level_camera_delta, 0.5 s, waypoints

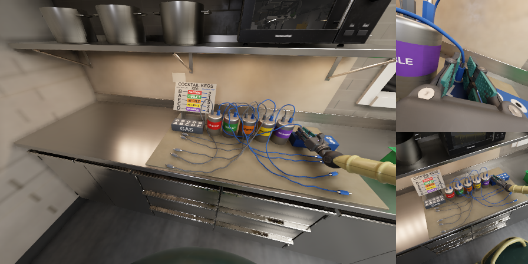R 663 500 681, -9 -3 100, 100 1 9, 18. Base. Camera 606, 0 59 80, 100 0 0

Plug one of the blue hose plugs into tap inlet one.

R501497500497500501482 B500500500
